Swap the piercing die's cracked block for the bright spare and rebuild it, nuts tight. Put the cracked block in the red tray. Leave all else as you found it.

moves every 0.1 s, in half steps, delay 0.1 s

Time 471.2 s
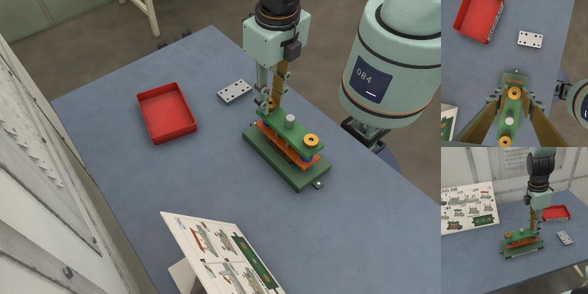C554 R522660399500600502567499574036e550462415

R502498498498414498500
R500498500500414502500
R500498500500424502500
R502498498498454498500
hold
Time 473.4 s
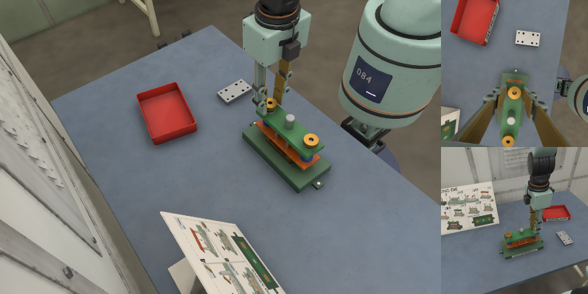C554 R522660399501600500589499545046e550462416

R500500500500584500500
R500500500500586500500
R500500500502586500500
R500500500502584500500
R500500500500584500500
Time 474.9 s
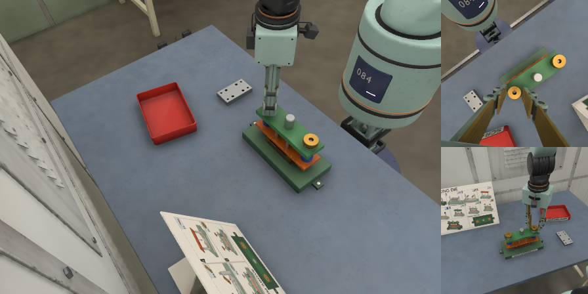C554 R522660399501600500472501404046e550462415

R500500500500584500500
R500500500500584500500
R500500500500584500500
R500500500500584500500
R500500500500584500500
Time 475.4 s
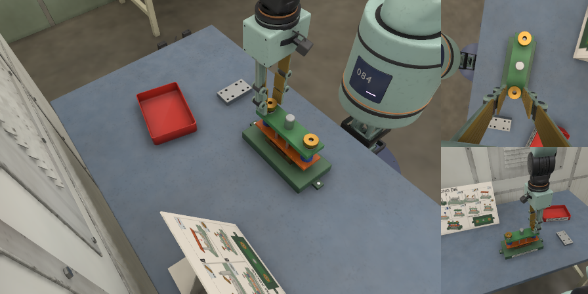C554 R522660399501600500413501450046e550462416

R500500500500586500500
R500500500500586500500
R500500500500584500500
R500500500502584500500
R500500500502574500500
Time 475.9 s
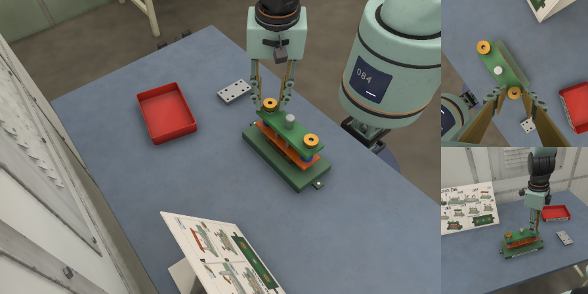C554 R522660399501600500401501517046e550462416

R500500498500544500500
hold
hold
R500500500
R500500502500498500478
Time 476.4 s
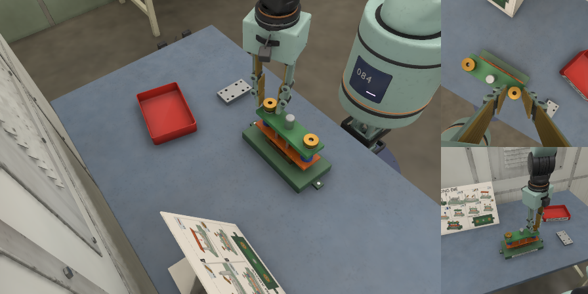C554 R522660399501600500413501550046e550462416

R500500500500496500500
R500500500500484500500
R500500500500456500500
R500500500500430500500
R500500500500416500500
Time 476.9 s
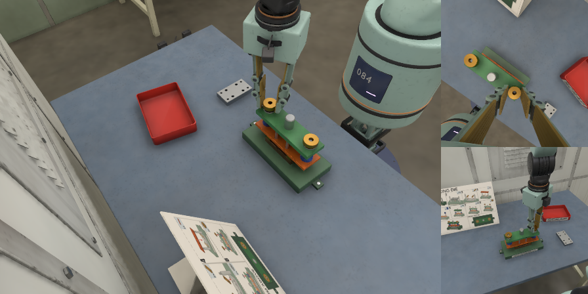C554 R522660399501600500407501537037e550462416

R500500500500414500500
R500500500500414500500
R500500500500414500500
R500500500498416500500
R500500500498416500500
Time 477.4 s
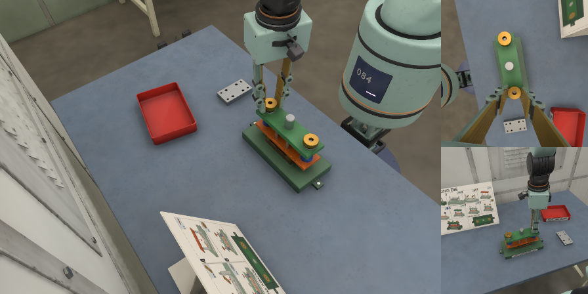C554 R522660399500600500411501455037e550462416

R500500500500416500500
R500500500502414502500
R500500500500414500500
R500500500498414498500
R500500500500416500500
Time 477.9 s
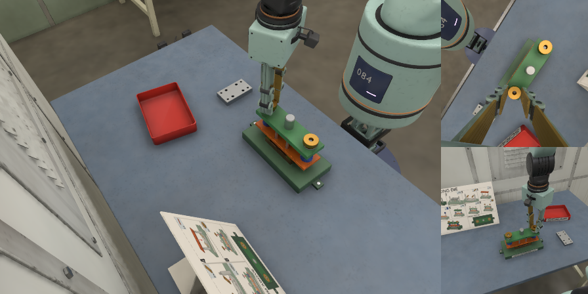C554 R522660399501600500467500406037e549462416

R500500500500414504500
R500500500500414502500
R498500500500414496500
R500500500500414498500
R500500500498414502500
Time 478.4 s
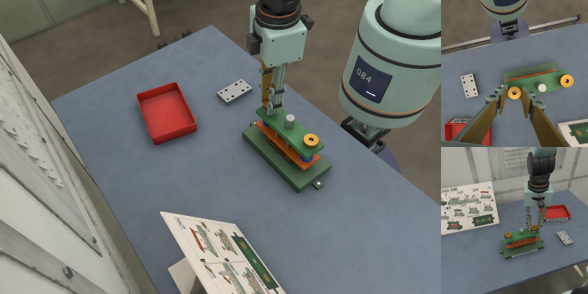C554 R522660399502600500534500406037e550462416

R500500500498412504500
R500500500500414500500
R500500498502414498500
R500500500500414500500
R500500500498414500500
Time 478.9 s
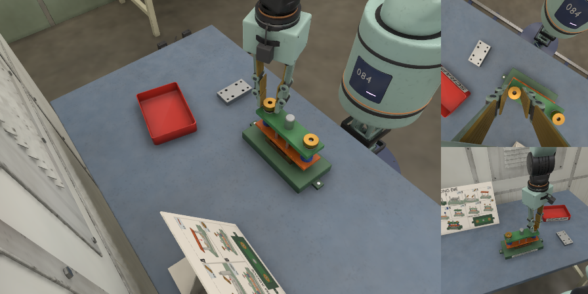C554 R522660399501600501593500465037e550462415

R500500500498416500500
R500500500500416500500
R500500500502414500500
R500500500500414500500
R500500498498414498500
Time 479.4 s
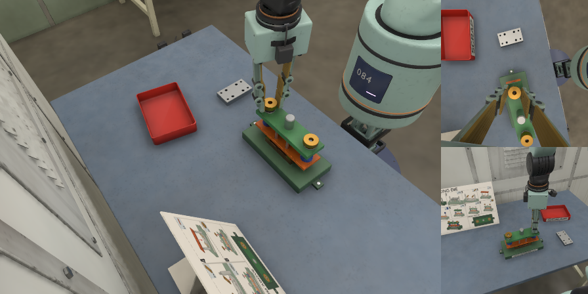C554 R522660399500600501592500540037e550462415

R500500500500416498500
R500500500500414500500
R500500500500414500500
R500500500500414500500
R500500500500414500500
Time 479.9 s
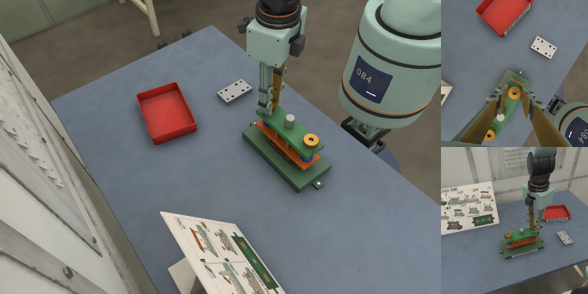C554 R522660399501600500539500592037e550462416

R500500500500428502500
R500500500500462498500
R500500500500488498500
hold
hold
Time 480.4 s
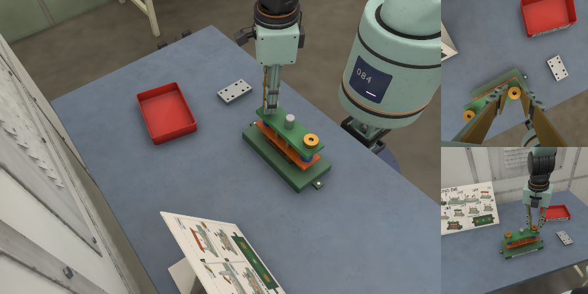C554 R522659399501600500499500600037e550462416

hold
R500500500500504500510
R500500500500512500509
R502500500500540500500
R500500500500568500500
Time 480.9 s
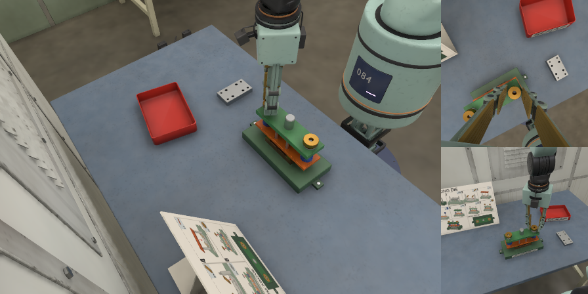C554 R522659399500600500503500600047e550462416

R500500500500582500500
R500500500500584500500
R500500500500584500500
R500500500500584500500
R500500500500586500500
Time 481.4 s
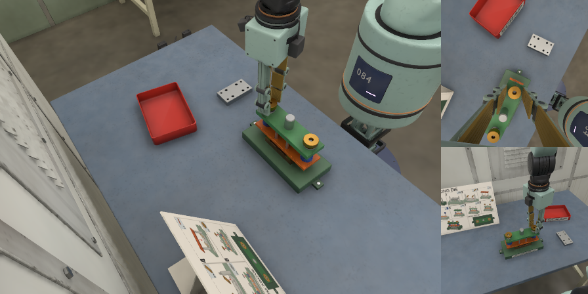C554 R522659399500600500572500570046e550461416

R500500500502586500500
R500500500502584500500
R500500500500584500500
R500500500500584500500
R500500500500584500500
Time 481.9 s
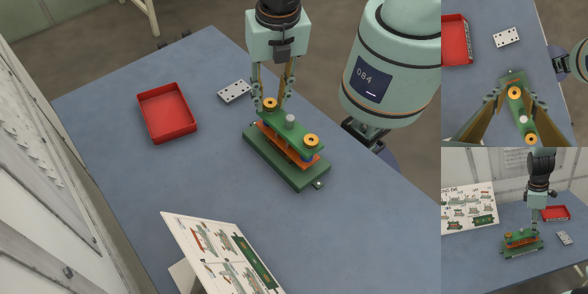C554 R522660399500600500600500508046e550462416

R500500498500584500500
R500500500500586500500
R500500500500586500500
R500500500500584500500
R500500500500584500500
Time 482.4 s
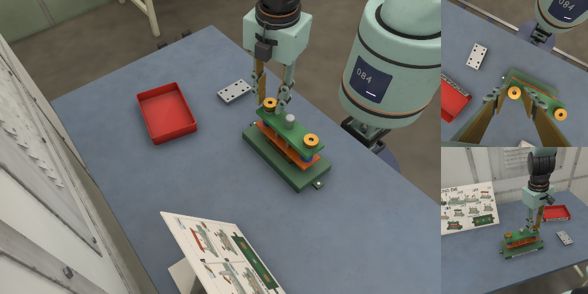C554 R522659399500600500572500430046e550462416

R500500500500584500500
R500500500502584500500
R500500500502584500500
R500500500500586500500
R500500500500586500500
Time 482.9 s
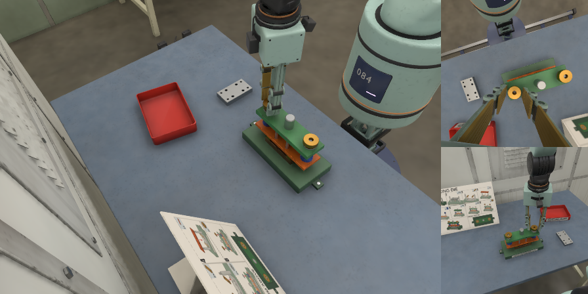C554 R522659399500600501503501400046e550462416

R500500500500584500500
R500500500500584500500
R500500500500584500500
R500500500500584500500
R500500500500586500500
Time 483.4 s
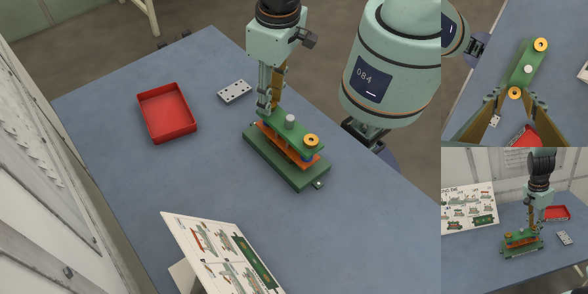C554 R522659399501600500439500421046e550462416

R500500500500586500500
R500500500500584500500
R500500500500584500500
R500500500500584500500
R500500500500584500500
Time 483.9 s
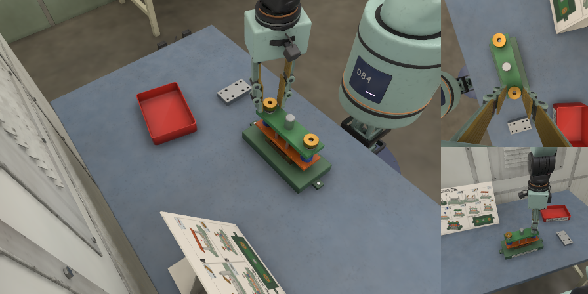C554 R522659399501600500401501486046e550462416

R500500500502584500500
R500500500502576500500
R500500500500544500500
R500500500
hold
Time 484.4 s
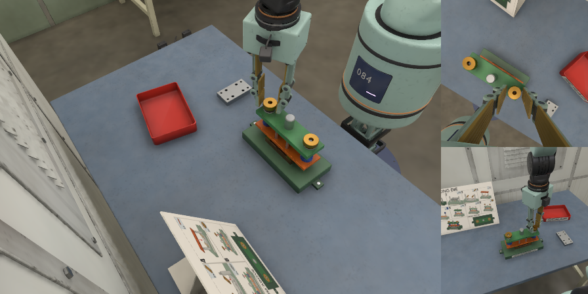C554 R522660399501600500413500550046e550462416

hold
R500500500500496500478
R500500500500488500500
R500500500500462500500
R500500500500432500500
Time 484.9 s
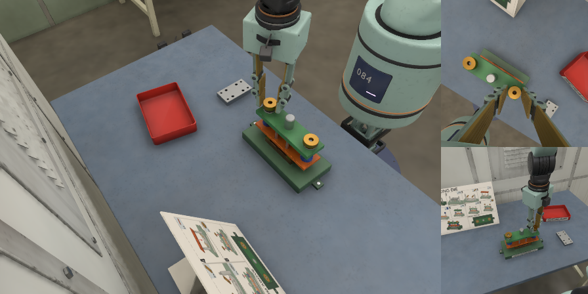C554 R522659399501600500410501544037e550461416

R500500500500416500500
R500500500500414500500
R500500500500414500500
R500500500500414500500
R500500500500414500500
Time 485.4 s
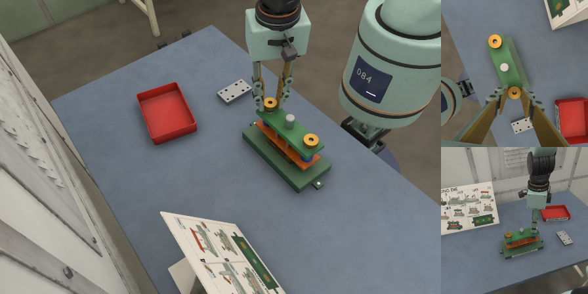C554 R522659399501600500402501479037e550461416

R500500500500414500500
R500500500498414500500
R500500500498414500500
R500500500500414500500
R500500500500414502500
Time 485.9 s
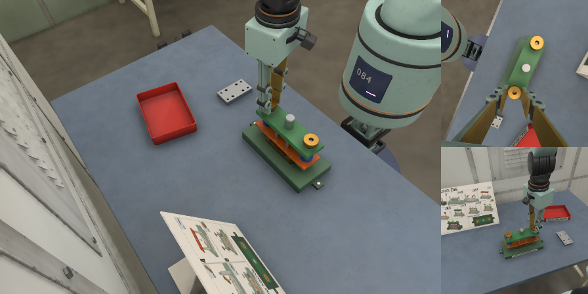C554 R522659399501600500452500412037e550461416

R500500500500414500500
R500500500500414498500
R500500500500414498500
R500500500498412502500
R500500500498412500500
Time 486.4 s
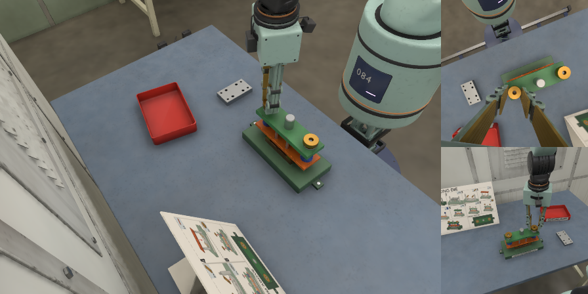C554 R522659399500600500528500404037e550461416

R500500500500414500500
R500500500500416500500
R500500500498416500500
R500500500500414500500
R500500500500412500500
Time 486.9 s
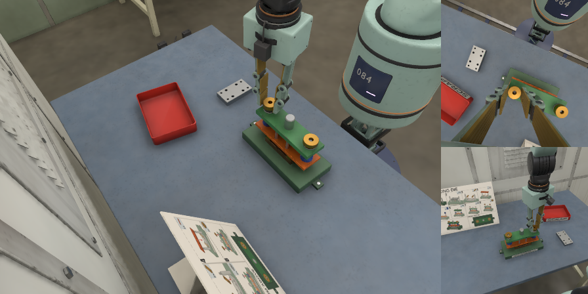C554 R522659399500600500583500444037e550461416

R500500500500414498500
R500500500500414500500
R500500500500414500500
R500500500500414500500
R500500500500414500500
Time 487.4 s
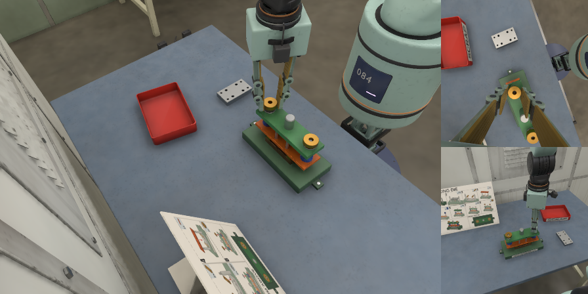C554 R522659399500600500596500527037e550461416

R500500500502414500500
R500500500500414500500
R500500500498414498500
R500500500498414498500
R500500500502414502500
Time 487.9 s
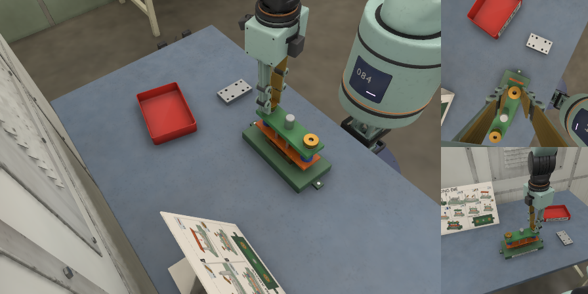C554 R522659399501600499557500582037e550461417

R500498500502424502500
R500494500500442500500
R500492500500464500500
hold
hold
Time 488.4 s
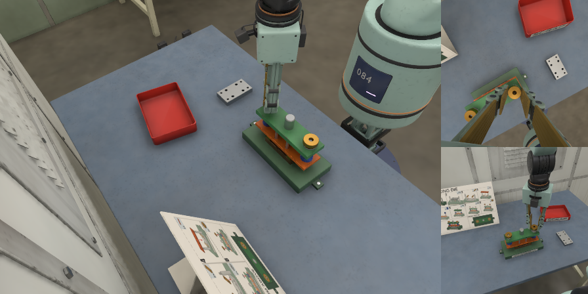C554 R522658399501600500501500600037e551461416

hold
hold
R500488500
R498472500500502500500
R496452502500512500500
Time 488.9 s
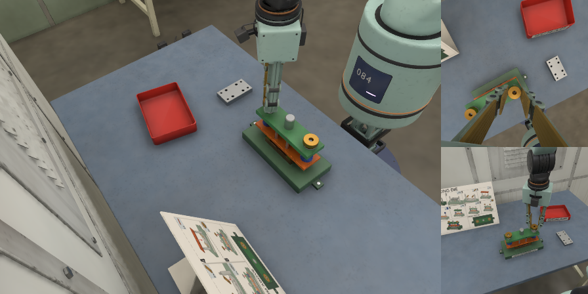C554 R522657399500600500500500600037e552460417

R490442505500526500500
R481454510500548500500
R473478513500566500500
R467504514500576500500
R469516515502578500500
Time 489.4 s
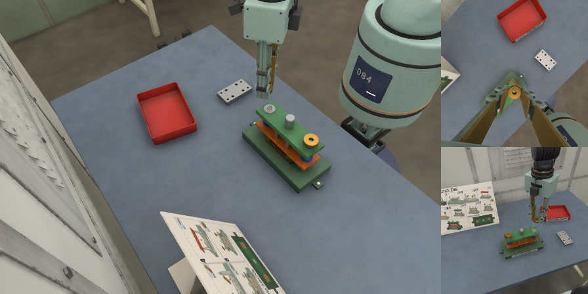C554 R517647402501600500545500589037e559455424

R469524515502578500500
R469528515502578502500
R469532515500576502500
R471534515500576502500
R471534515502578502500
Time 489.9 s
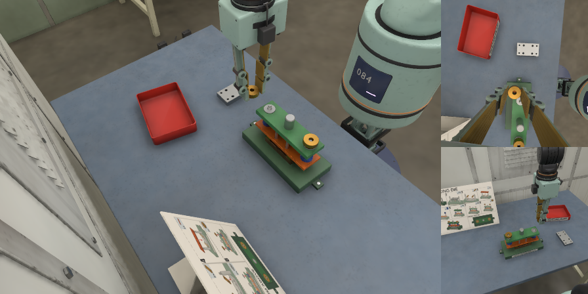C554 R510654405501600500589499546037e550459424

R469534515502578502500
R469536515502578502500
R469538515500578502500
R469542515500578502500
R469548515502576502500
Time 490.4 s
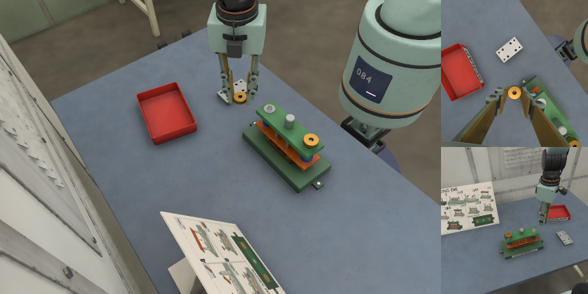C554 R501665410501600500595499469037e535468424

R469562515502576502500
R471574515502572502500
R479582512500556504500
R487582507500536504500
R494570503
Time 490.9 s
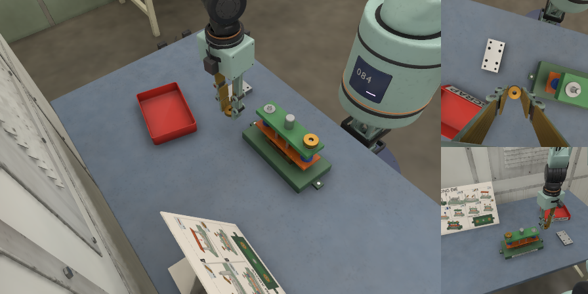C554 R495684413501600500565499424037e516484421

R500552500500504502500
R502530500
R500516500
R500506500
hold
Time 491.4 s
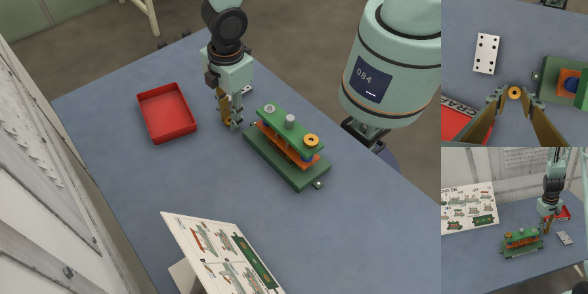C554 R495692413500600500563500423037e510491418

hold
R500500500
hold
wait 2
R500500500500500500515
hold
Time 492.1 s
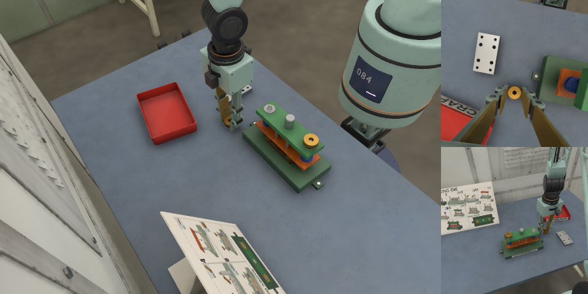C554 R495692413500600500563500423037e510491418

hold
hold
hold
hold
R500496500
R500486500
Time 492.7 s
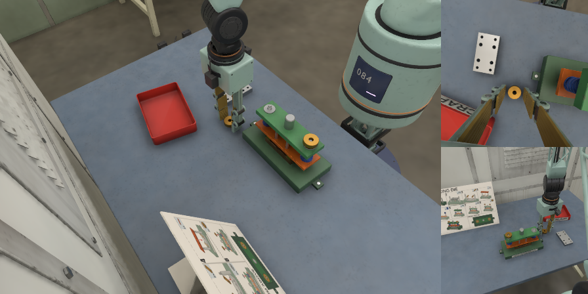C554 R494692413500600500563500423052e510491418

R502468500
R504440500500502500500
R508418495500512500500
R520406482500530498500
R533410470500546498500
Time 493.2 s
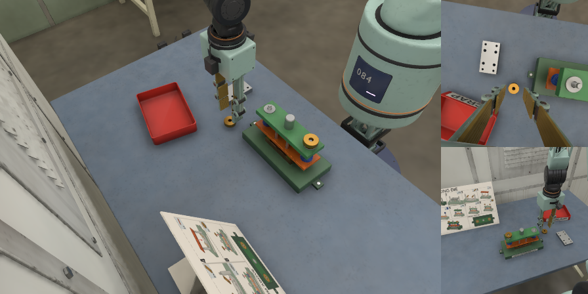C554 R496678412499600500559500419052e520481421

R542424459500560498500
R548440457500568498500
R550456455500572498500
R551462454500570498500
R550466455500570498500
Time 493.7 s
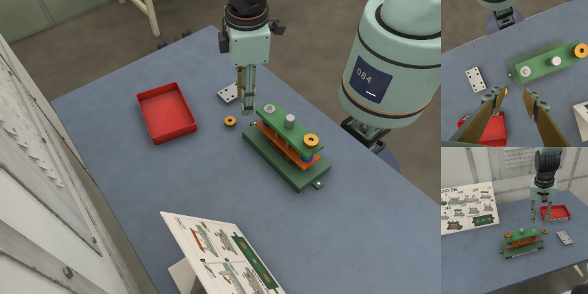C554 R508660401499600500500500400052e544464418

R550468455500570496500
R552470456498572496500
R552470456498572496500
R550470455498570498500
R550468455498570498500
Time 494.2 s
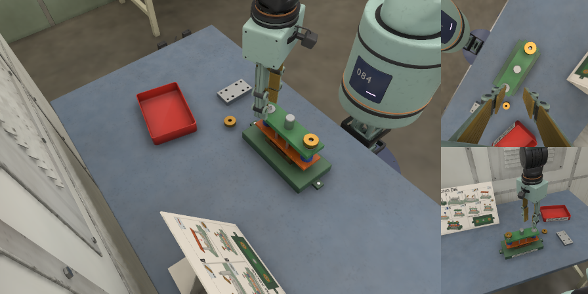C554 R521652390499600501440500420052e558458414

R550470455498570496500
R550470455498570496500
R550472455498570496500
R551476454498572498500
R551484454498572498500
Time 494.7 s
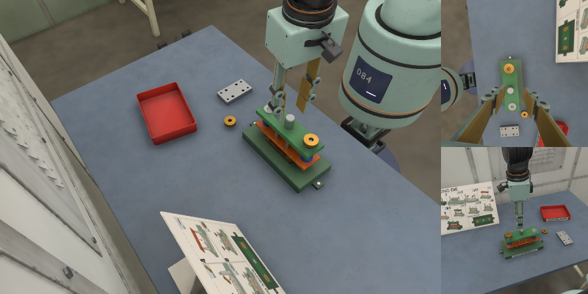C554 R534644378499600501404499471052e572453411

R550502455498568496500
R548520459498564496500
R535548470498548496500
R522568482498528496500
R507568493498512496500
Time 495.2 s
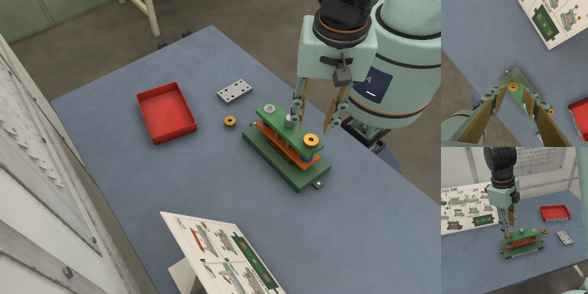C554 R544652370500600501402499519052e572457400

R502554498
R502534500
R500520500498500500472
R500510500
hold
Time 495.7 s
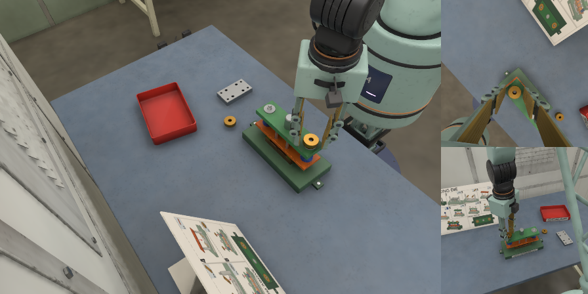C554 R544660369501600500402501521052e566463394

hold
hold
hold
hold
hold
R500498502500496500500
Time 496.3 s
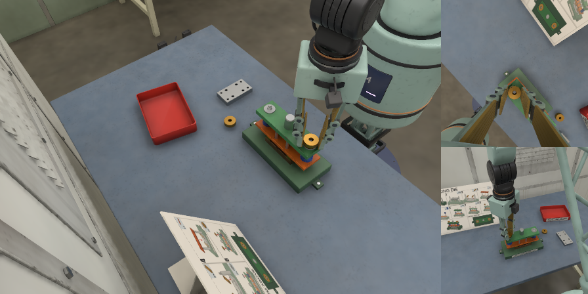C554 R544661369501600500402500521037e566463393

R502498502500488500500
R502498502500460500500
R502498502500432500500
R500498502500416500500
R500498502500414500500
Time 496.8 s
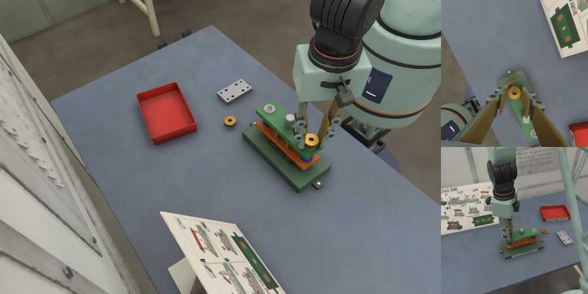C554 R544661369501600500402500479037e566463394

R500498502500414500500
R502498502500414500500
R502498502500414500500
R500498502500414502500
R500498502500414502500
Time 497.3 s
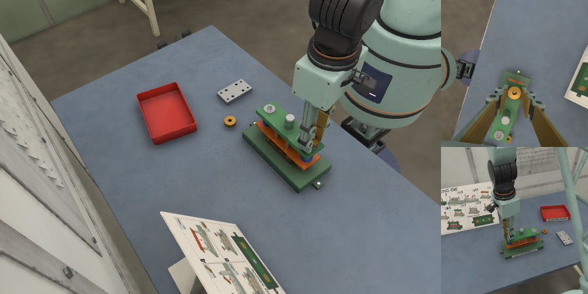C554 R544661369501600500444500417037e566463394

R500498500500414500500
R502498500500414498500
R500498502500416500500
R500498502500414502500
R500498502500414502500
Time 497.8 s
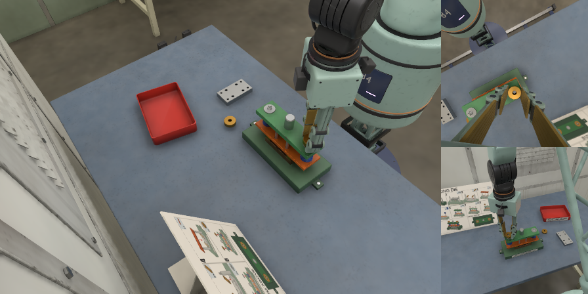C554 R544661369500600500510500400037e566463394

R500498500500414498500
R500498500500414498500
R500498502500414500500
R500498502498414502500
R500498500500414500500
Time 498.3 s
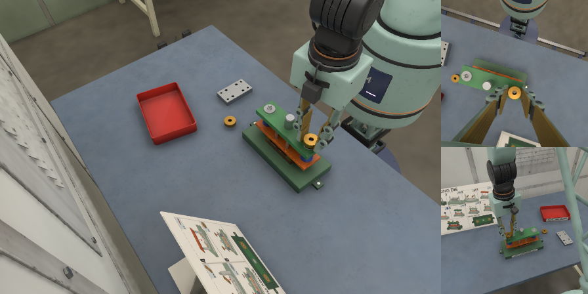C554 R544661369500600500581500442037e566462394

R500498500502414500500
R500498500502416500500
R502498502498416500500
R502498502496416500500
R500498500502414500500
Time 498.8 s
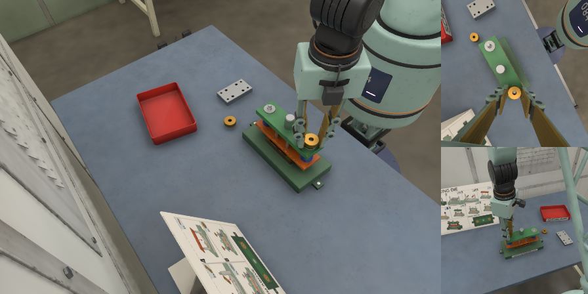C554 R544661369500600498600500507037e566462394

R500498500504414502500
R502498500500414500500
R502498500496414496500
R502498500498416498500
R500500502502416504500
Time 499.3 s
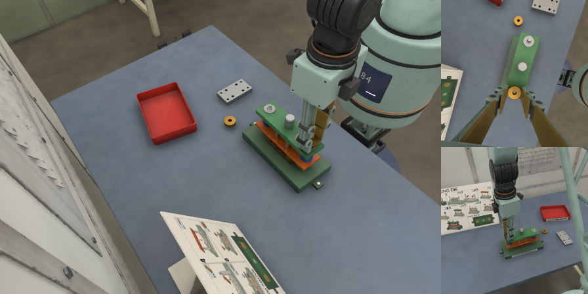C554 R544660369502600499561500579037e565462395

R500500502502414504500
R502500500498414498500
R502498500499414494500
R502500502500416500500
R500500502500426504500
